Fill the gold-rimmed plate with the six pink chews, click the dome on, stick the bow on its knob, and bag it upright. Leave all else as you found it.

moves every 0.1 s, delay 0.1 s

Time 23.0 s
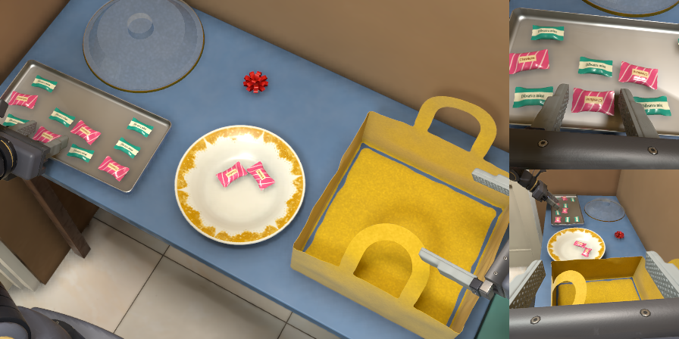C565 R558706335429537561559483579110e542669249 L412774400533569564589500455054e412660345

hold
L499500499500500500497
L499500499
L499500499500500500497
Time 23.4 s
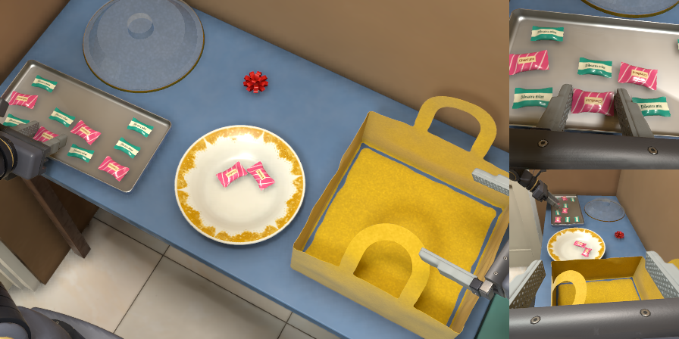C565 R558706335429537561559483579110e542669249 L412774400533569564589500455047e413660345

hold
hold
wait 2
L500494500
L500489500
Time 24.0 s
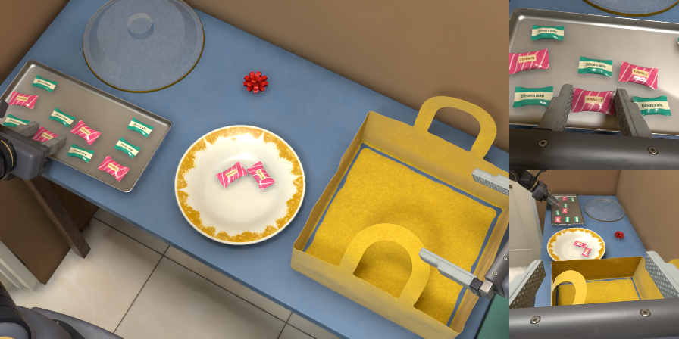C565 R558706335429537561559483579110e542669249 L412774400533569564589500455046e413660345

L502484499
L504482499
L505481498e472490466
L512483497e489492471
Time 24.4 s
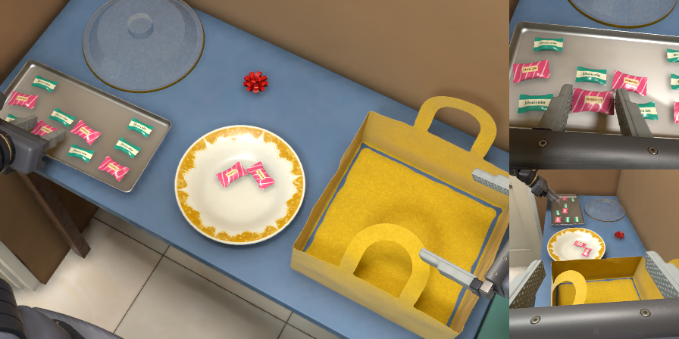C565 R558706335429537561559483579110e542669249 L413767400533569564589500455046e404655335

L527486494500501500500e516494479
L541489492500504500500
L550493490501507500500
L554497488501510500500
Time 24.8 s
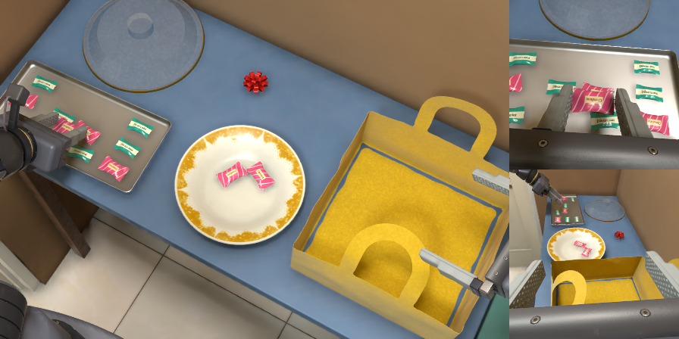C565 R558706335429537561559483579110e542669249 L426762397535569563588500452046e407652324

L556499488500512500500
L557499488500512499500
L556499488500512499500
L556499487500513499500
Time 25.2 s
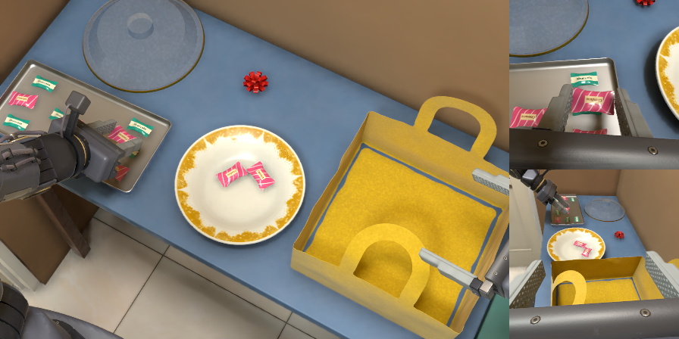C565 R558706335429537561559483579110e542669249 L450762392544569557579500438046e421653321

L556499487500513500500
L555499488500512500500
L556499488500513499500
L554499488500512499500
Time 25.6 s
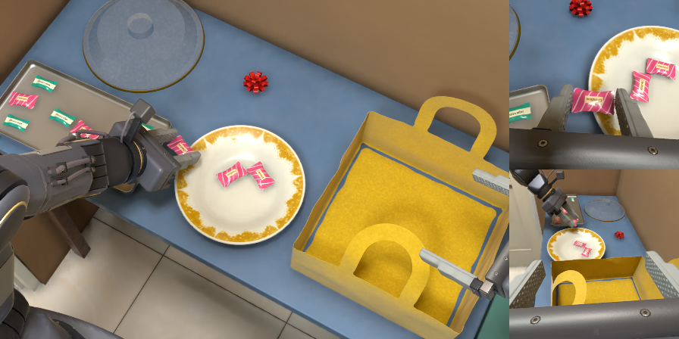C565 R558706335429537561559483579110e542669249 L474762387554569548566500425046e431655318

L553499488500510500500e515506502
L548500489500508500500
L539503492500505499500
L528508494
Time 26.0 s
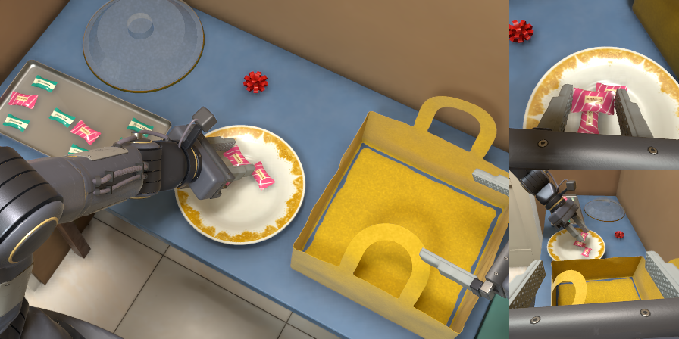C565 R558706335429537561559483579110e542669249 L496762382560569540555500417046e438657318

L518513496
L510516498
L503514500
L499510500500500500508
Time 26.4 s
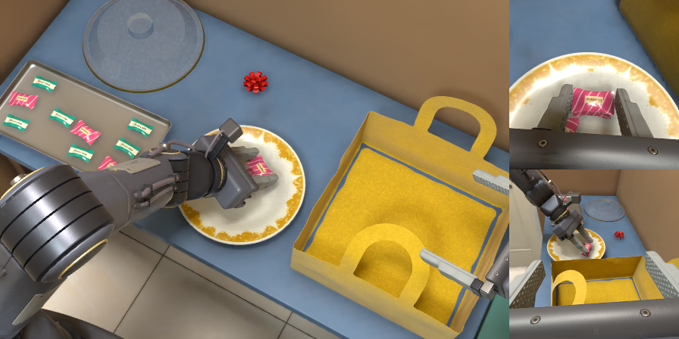C565 R558706335429537561559483579110e542669249 L503768380561569539555500416046e450662316

hold
hold
hold
hold
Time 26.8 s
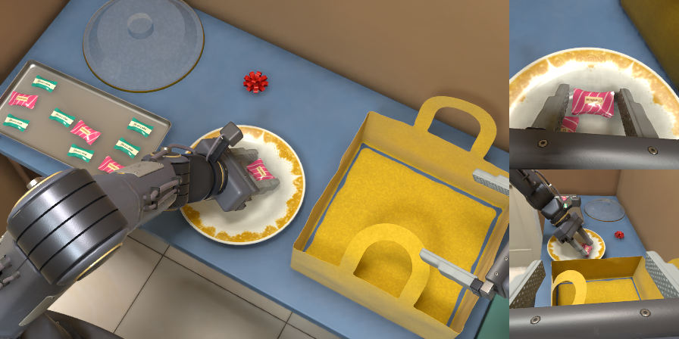C565 R558706335429537561559483579110e542669249 L503770380561569539555500416054e453664316

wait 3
L498494499
L496488499
L489481498
L480478498
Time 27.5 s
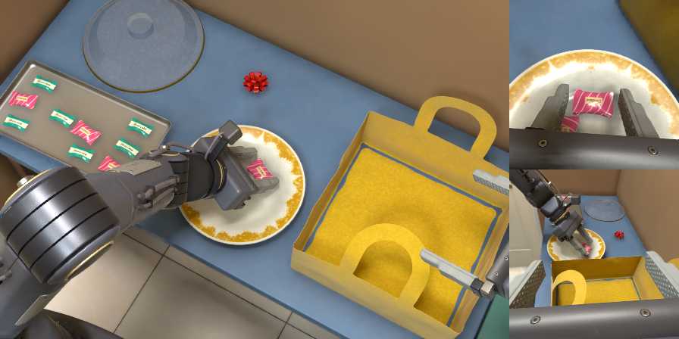C565 R558706335429537561559483579110e542669249 L503768380561569539555500416054e450663316

L467484499500497500500
L454494501500493500500
L445501502499489501500
L442504503499487501500
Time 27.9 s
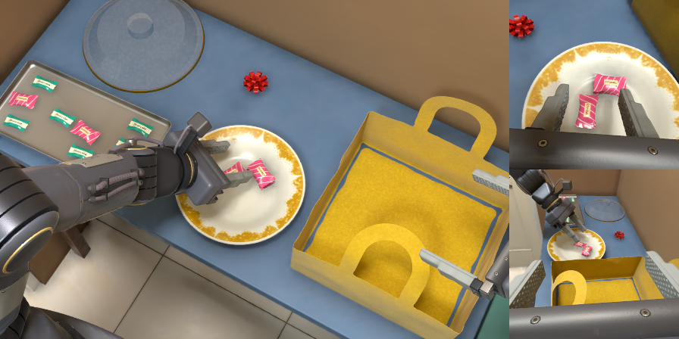C565 R558706335429537561559483579110e542669249 L489762380558569542559500419054e437656315

L441505503499485501500
L440504503499485501500
L441504503499485501500
L443504502499486501500
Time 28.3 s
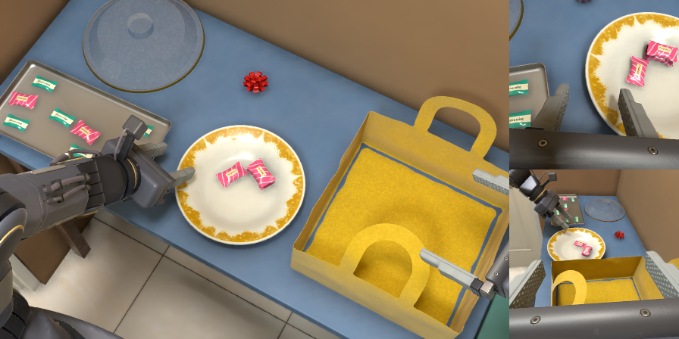C565 R558706335429537561559483579110e542669249 L465763382548571552574499432054e430654313

L451503502499489501500
L461502502499493501500
L472502501500496501500
L482501500
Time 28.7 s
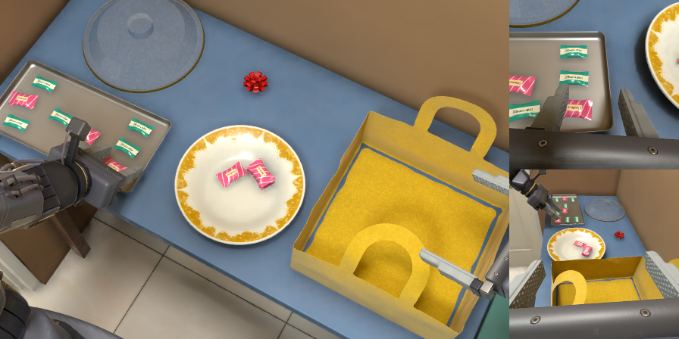C565 R558706335429537561559483579110e542669249 L444765383539572558584499445054e423652314

L491500500
hold
L499500500
hold
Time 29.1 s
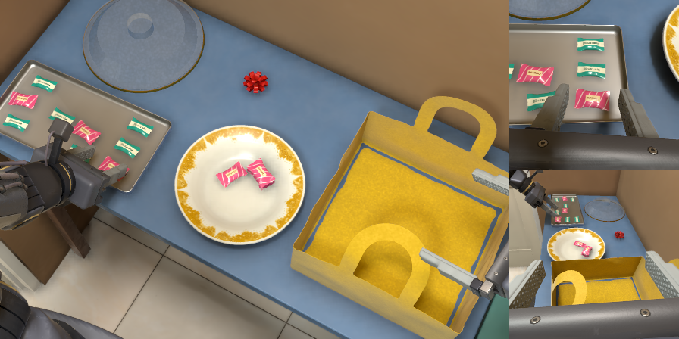C565 R558706335429537561559483579110e542669249 L439765383537572558584500446054e421652316

hold
L500503501
L501509503500499500500
L502514504
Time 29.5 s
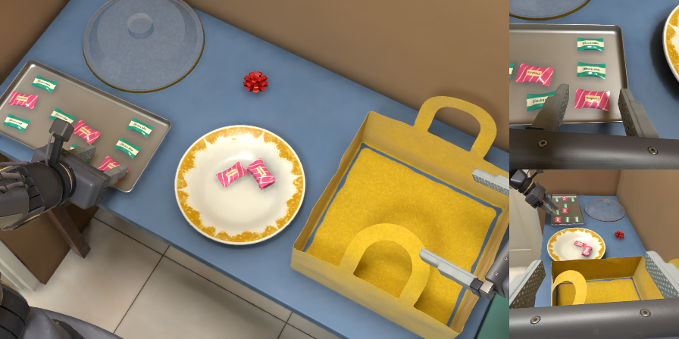C565 R558706335429537561559483579110e542669249 L440766383537572558584500446054e422653317

L502516504
L502515504
L501511503
L500506501
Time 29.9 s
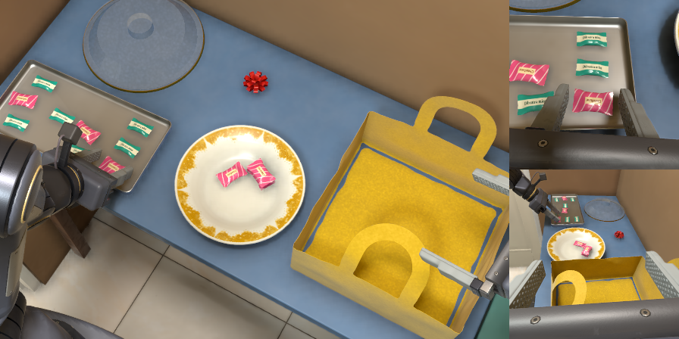C565 R558706335429537561559483579110e542669249 L441772385537572559585500447054e435658326

hold
hold
L499499499500500500497
hold
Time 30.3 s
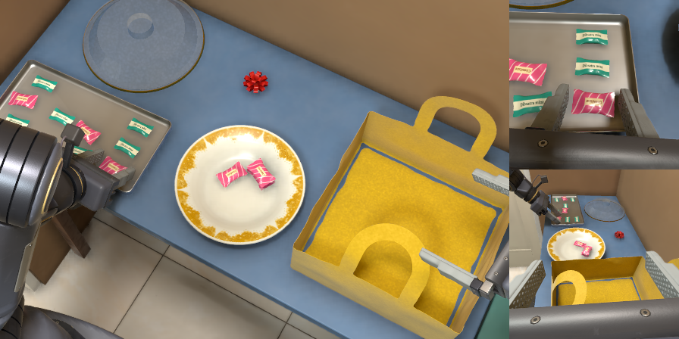C565 R558706335429537561559483579110e542669249 L441774385537572559585500447054e438659328

hold
L499500500
hold
L499500500500500500497
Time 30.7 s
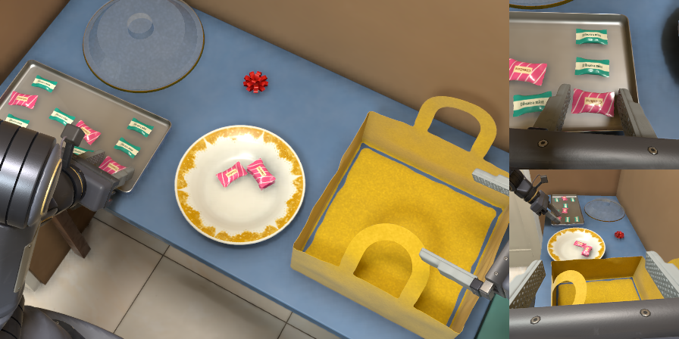C565 R558706335429537561559483579110e542669249 L441774385537572559585500447051e438659328

hold
L499499500500500500497
hold
hold
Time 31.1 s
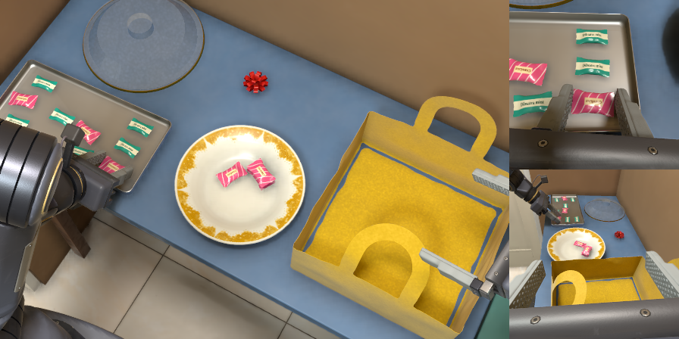C565 R558706335429537561559483579110e542669249 L441774385537572559585500447046e438659328

hold
hold
L500495499
L500489499e479489486
L503479499e464483474
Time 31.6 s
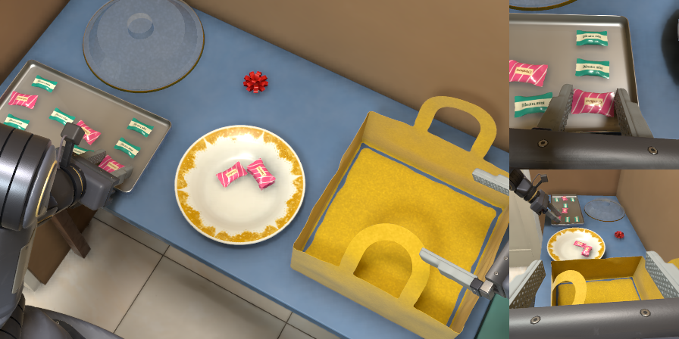C565 R558706335429537561559483579110e542669249 L441773385536572559585500447046e437658327

L508474500e458483465
L520476499500502500500e469489468
L532482498500505500500e485495479
L542490497500510500500e499499495
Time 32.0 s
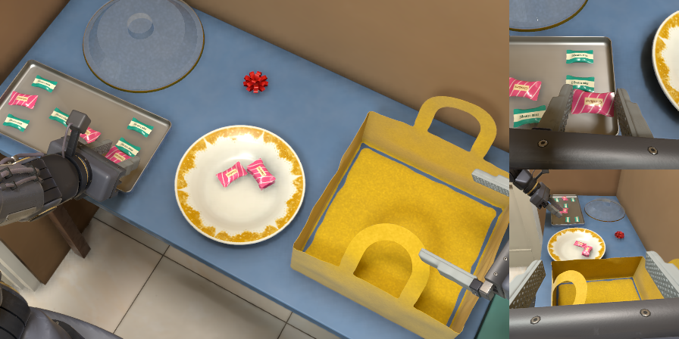C565 R558706335429537561559483579110e542669249 L447763385538572558583500445046e421652315

L548497496500515500500e505502508
L552499496500518500500e508503515
L552499495500518499500e508503518
L550499495500517499500e508504519
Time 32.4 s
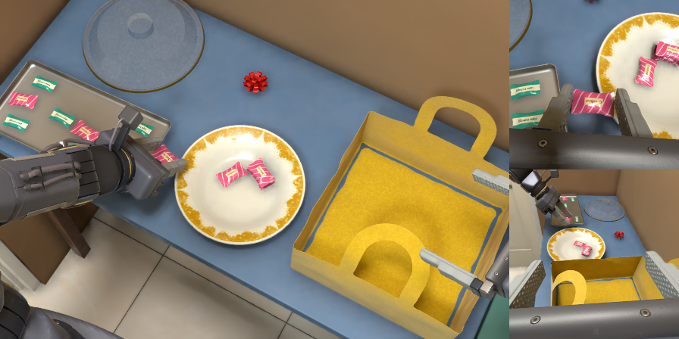C565 R558706335429537561559483579110e542669249 L468762383549573548570501428046e423653316

L544500495500515499500e509505518
L537503496500511499500e516506512
L530507497500506500500e525508506
L519512498e531510501
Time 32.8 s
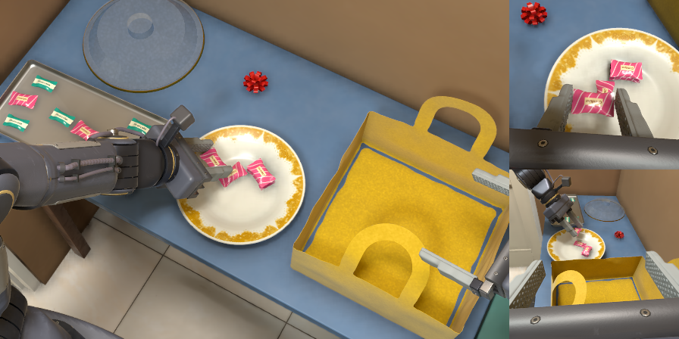C565 R558706335429537561559483579110e542669249 L486763382558572538555500417046e428655322

L511515499500501499500e534511499
L504515500
L500511500500500500508
L499506500
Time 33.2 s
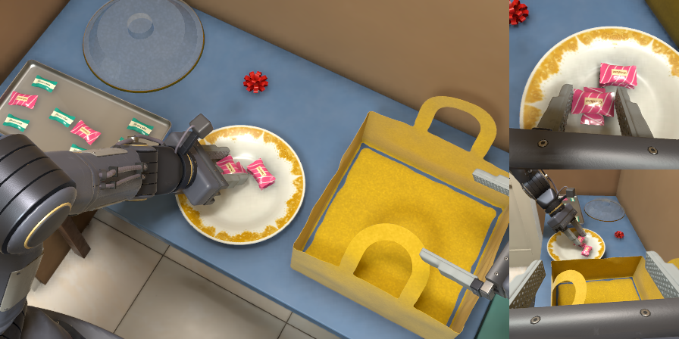C565 R558706335429537561559483579110e542669249 L491769381558572537554500416046e441659322

L499502500
hold
hold
hold
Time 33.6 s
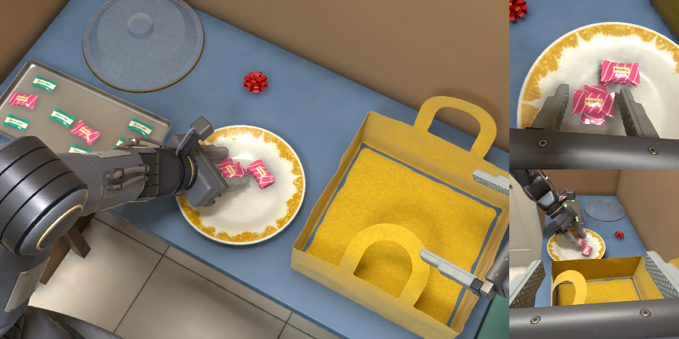C565 R558706335429537561559483579110e542669249 L491770381558572537554500416054e443660322

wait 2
L498494499
L496488499500500500480
L490481501
L482477504500499500500
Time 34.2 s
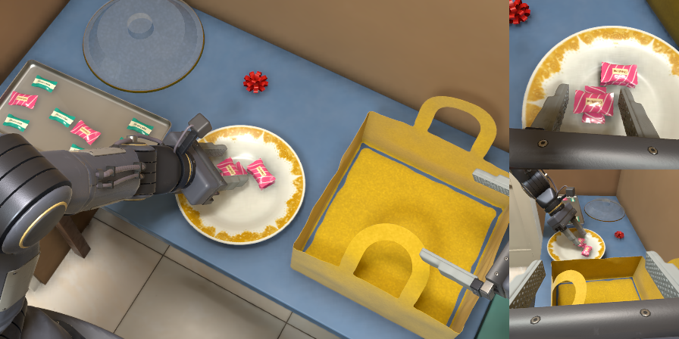C565 R558706335429537561559483579110e542669249 L490767381558573537554500416054e440658322

L471483510500494499500
L465492515500488500500
L468499515501484500500
L471501514501482500500
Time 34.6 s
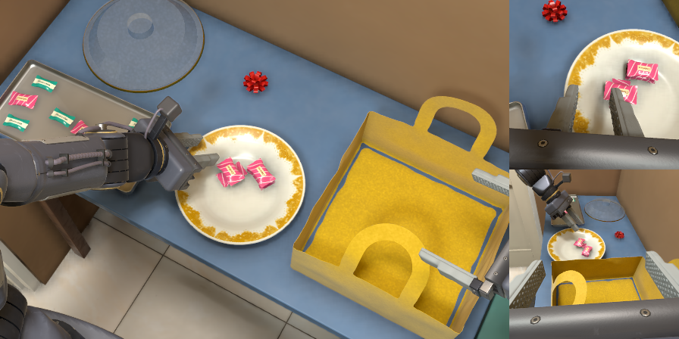C565 R558706335429537561559483579110e542669249 L478761386553572544564500423034e425654323

L475501513501481500500
L477500512501480500500
L478500510501480501500
L478501509501480501500
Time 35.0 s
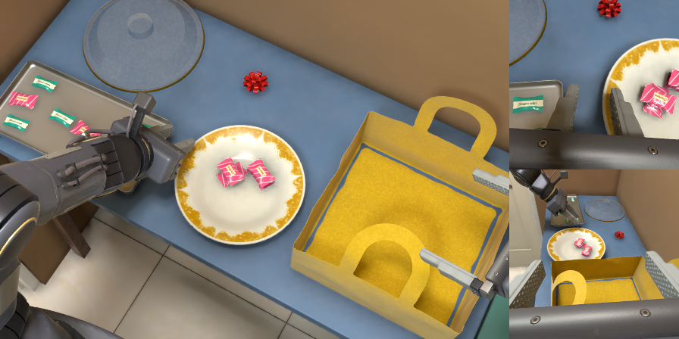C565 R558706335429537561559483579110e542669249 L468762392539572558583501444034e434655315

L477501510501480500500
L477501510501481500500
L477501510501480500500
L477500509501480501500
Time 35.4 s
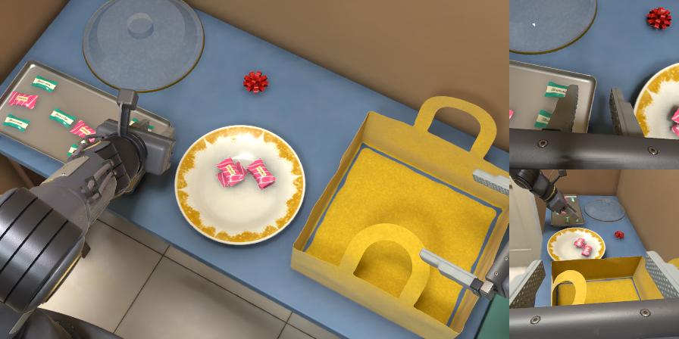C565 R558706335429537561559483579110e542669249 L458762396520571567595501470034e444659308

L478500508501481500500
L477500508501480500500
L477501509501480500500
L477501508501480501500
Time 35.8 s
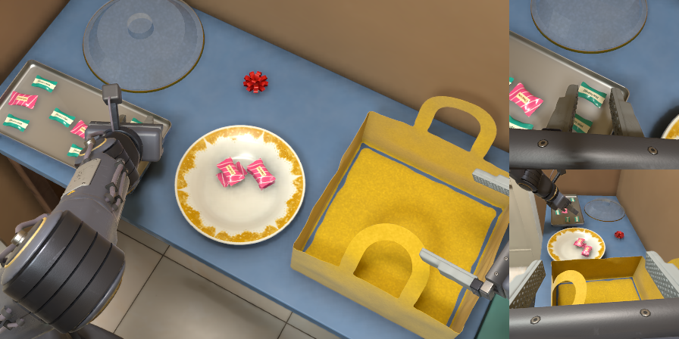C565 R558706335429537561559483579110e542669249 L449763400499570571600502499034e453664304

L477501508500481501500
L477501508500481500500
L477500507501481500500
L477500507501480500500
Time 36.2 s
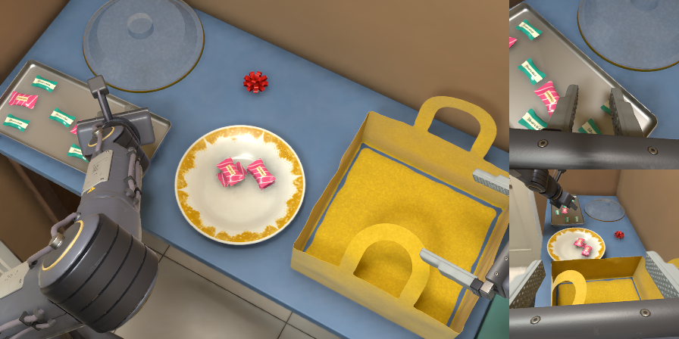C565 R558706335429537561559483579110e542669249 L440763404479570568596502527034e460669306

L477501507501480500500
L477501507501480500500
L478501506501481501500
L478501506500481501500e513515515
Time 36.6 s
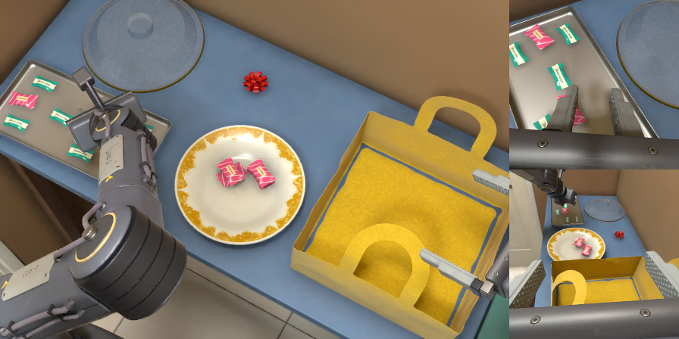C565 R558706335429537561559483579110e542669249 L431764407460569560584502554034e467675310

L478500506500481500500e512515518
L478500506501480500500e510514520
L478501505501480500500e508514522
L478501505501480500500
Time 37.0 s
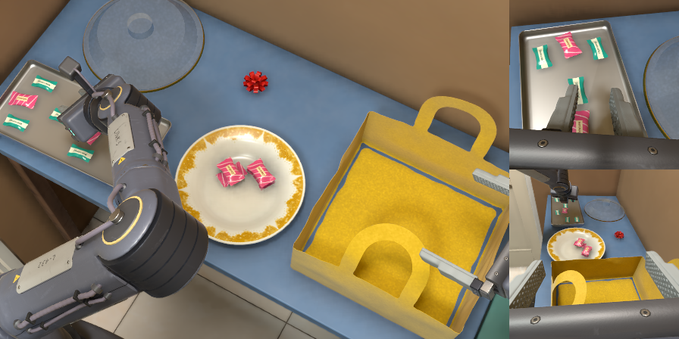C565 R558706335429537561559483579110e542669249 L422764409444568547565502576034e472681317

L478501505501481500500
L477501505501481500500
L475501507501481500500
L473501508501481500500
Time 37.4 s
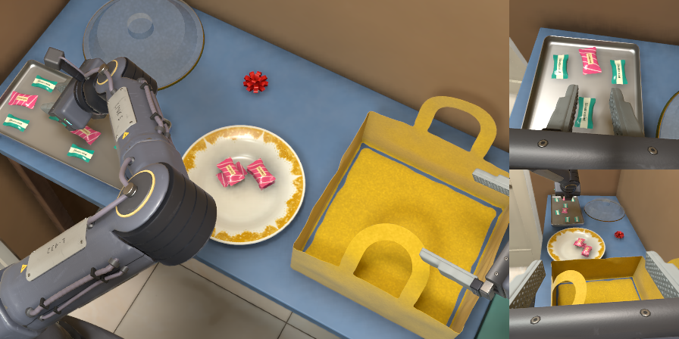C565 R558706335429537561559483579110e542669249 L413765412433568530541501591034e473686327

L472501509500484500500
L473501510500489500500e493510529
L477501509500494500500
L485501505500498500500
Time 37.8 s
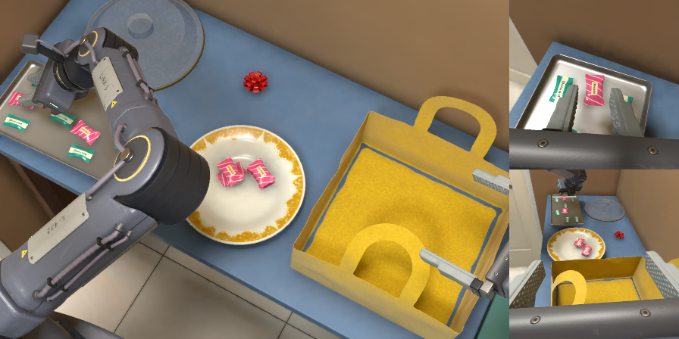C565 R558706335429537561559483579110e542669249 L401765416428567515521501598034e471691341

L492500502
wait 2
L500499500
L499500500
L498504500
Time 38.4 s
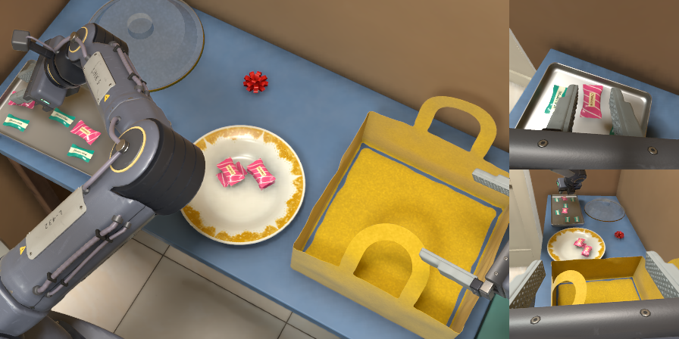C565 R558706335429537561559483579110e542669249 L399765417428567515520500598034e470691344

L496509500
L495514500
L494516500501500500500
L494515500
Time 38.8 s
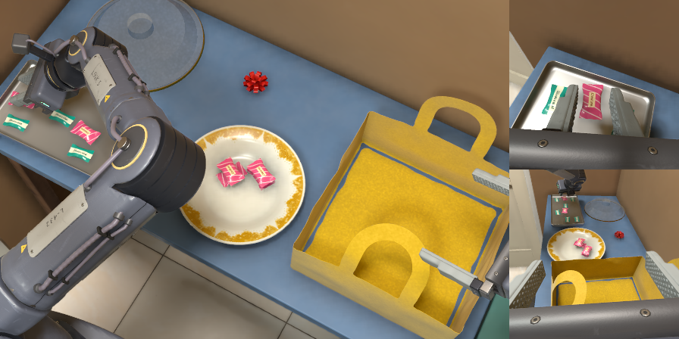C565 R558706335429537561559483579110e542669249 L398769417428567515520500598034e470693346

L496512501
L497506500
hold
hold
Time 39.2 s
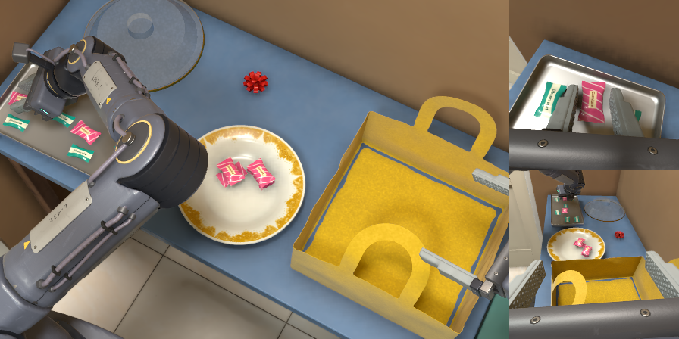C565 R558706335429537561559483579110e542669249 L396774418427567515520500598034e470696348

L500499500500500500497
L500499500500500500496
hold
hold
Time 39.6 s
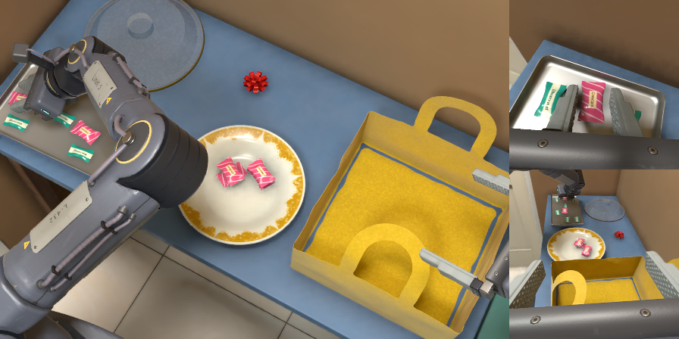C565 R558706335429537561559483579110e542669249 L396774418427567515520500598030e470696348

L499500499500500500497
hold
L499500500500500500497
L499500500
hold
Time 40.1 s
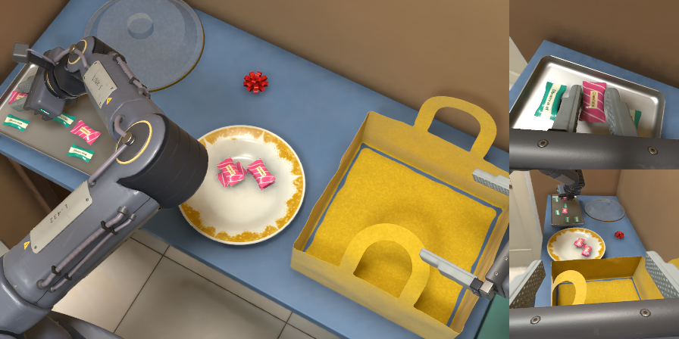C565 R558706335429537561559483579110e542669249 L396774418427567515520500598027e470696348

L499500499500500500496
L499500499500500500509
hold
L499500500
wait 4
L499495500
L500488499
L504478497e500489489
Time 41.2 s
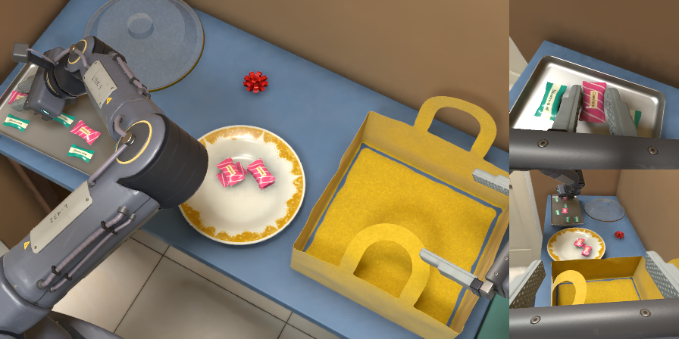C565 R558706335429537561559483579110e542669249 L396773418427567515520500598027e470695348

L509472494e502486482
L521475489500504500500e506486472
L530485484500508500500e510488465
L533493484500513500500e511490461
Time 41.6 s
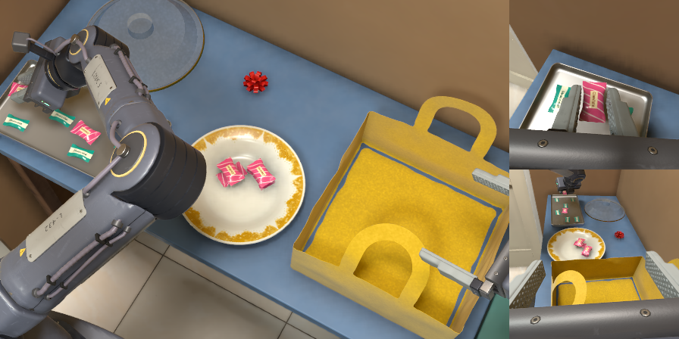C565 R558706335429537561559483579110e542669249 L401764415428567517523500597027e471689340

L532498486500517500500e508491461
L527500488499519500500e503490464
L524500490500519500500e500489468
L522500492500519499500e498489471
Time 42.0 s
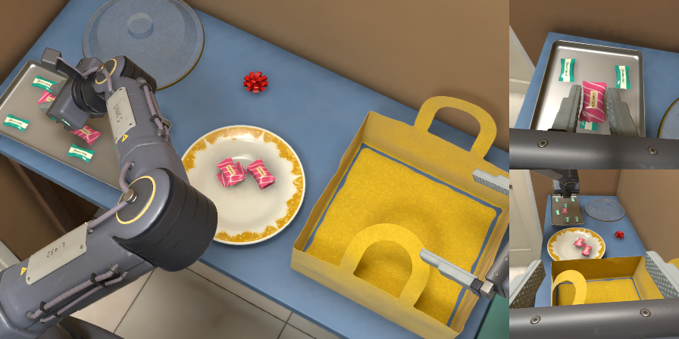C565 R558706335429537561559483579110e542669249 L415762409433567533544500590027e474685324

L522500492500519499500e496489473
L522500492500520500500
L522499492500520500500
L522500492500519500500
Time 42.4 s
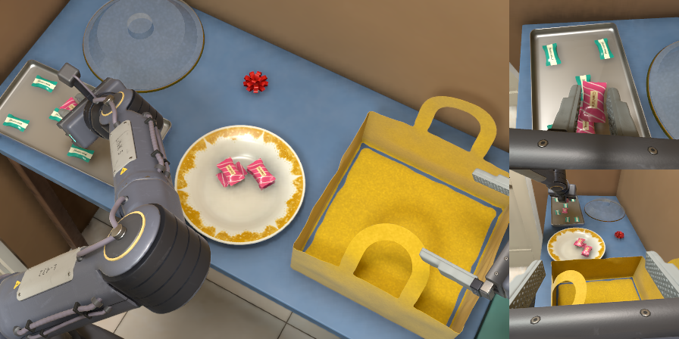C565 R558706335429537561559483579110e542669249 L424762405446567551568500573027e472680312

L522500491500519500500
L523500491500520500500
L523499491500520499500
L523500491500520499500
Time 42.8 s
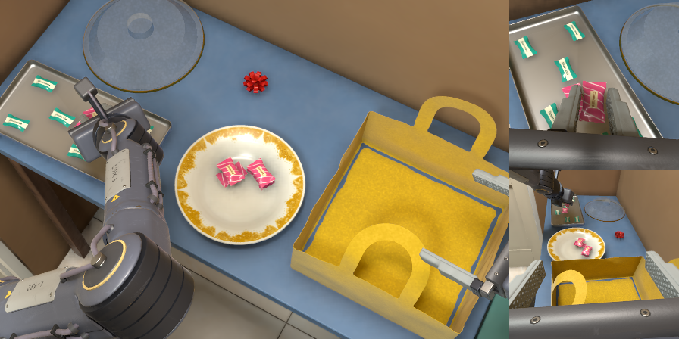C565 R558706335429537561559483579110e542669249 L434762402462567564586500551027e468676302

L522500490500519500500
L523500490500519500500
L523499490500519500500
L522499490500520500500
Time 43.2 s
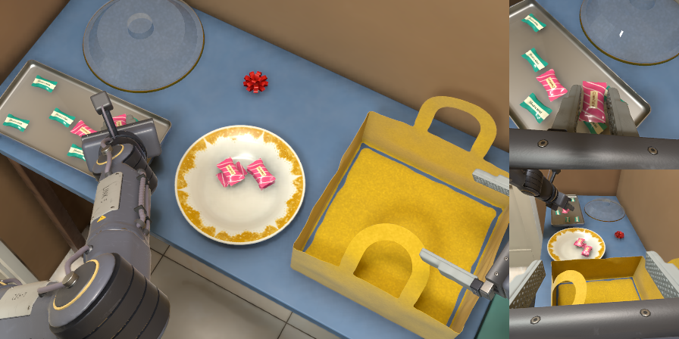C565 R558706335429537561559483579110e542669249 L445762397482567572597500524027e462672296

L523500489500520499500
L524500489500520499500
L523500489500519500500
L523499489500520500500
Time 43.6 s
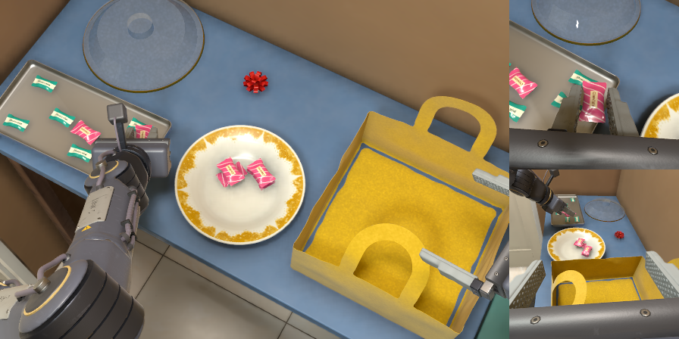C565 R558706335429537561559483579110e542669249 L455762393504567574600500495027e457668293

L523499488500520500500e484488506
L523499488500519500500
L523500488500519500500
L523500487500520499500
